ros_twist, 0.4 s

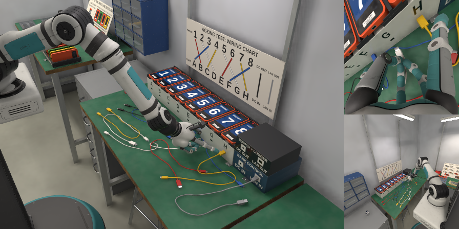R 660 -387 49, 67 1 -74, -74 -1 -67, 1, tips 0 -7 143, 98 -32 141, 7 7 144, -7 6 144, -89 -29 145. Base. Camera 83 -1174 861, 42 71 -57, 86 -51 -1

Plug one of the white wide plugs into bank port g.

twist: {linear: {x: 0.038, y: 0.000, z: -0.002}, angular: {x: 0.01, y: 0.05, z: 0.05}}
gripper: {position: 0.000}
thumb: {thumb_x: 0.000, thumb_y: 0.000, thumb_z: 0.000}
index: {index_x: 0.000, index_y: 0.000, index_z: 0.000}
middle: {middle_x: 0.000, middle_y: 0.000, middle_z: 0.000}
ring: {ring_x: 0.000, ring_y: 0.000, ring_z: 0.000}
little: {little_x: 0.000, little_y: 0.000, little_z: 0.000}
cmd_vel: {linear: {x: 0.000, y: 0.000}, angular: {z: 0.000}}
